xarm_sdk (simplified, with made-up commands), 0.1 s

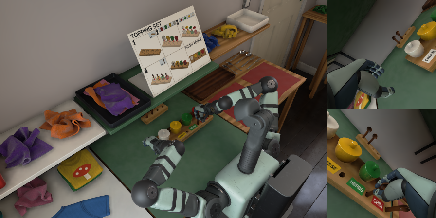R 473 -188 80, 11 -2 -99, 99 -12 11, 2, tips 12 30 104, 17 43 105, 2 46 105, -11 40 102. L 447 169 134, 25 -3 -97, -96 9 -26, 45, tips 13 -11 105, 18 -68 105, 3 -68 105, -10 -69 102. Base. Camera -198 677 1165, 54 -49 -69, -68 -74 -1
right.set_servo_cartesian([472.6, -187.9, 80.1, 173.4, 0.5, 83.0])
right.set_gripper_position(21)
right.move_thumb(12.5, 29.9, 104.0)
right.move_index(17.3, 43.1, 104.8)
right.move_middle(1.7, 45.9, 104.5)
right.move_ring(-10.8, 39.8, 102.2)
left.set_servo_cartesian([447.0, 168.9, 133.8, -165.2, -0.2, -95.1])
left.set_gripper_position(470)
left.move_thumb(12.9, -10.7, 104.9)
left.move_index(17.8, -67.8, 105.5)
left.move_middle(3.5, -68.1, 105.4)
left.move_ring(-10.4, -68.9, 102.3)
base.move(0.0, 0.0, 0.0)

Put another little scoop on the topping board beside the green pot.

right.set_servo_cartesian([472.5, -188.6, 77.5, 173.4, 0.2, 83.0])
right.set_gripper_position(0)
right.move_thumb(11.0, 41.6, 99.9)
right.move_index(17.0, 40.2, 103.7)
right.move_middle(3.6, 36.8, 99.3)
right.move_ring(-10.8, 40.6, 102.2)
left.set_gripper_position(468)
left.move_thumb(13.0, -10.0, 104.4)
left.move_index(17.8, -67.6, 105.4)
left.move_middle(3.4, -68.6, 105.3)
left.move_ring(-10.4, -68.7, 102.2)
base.move(-0.1, 0.2, 0.0)
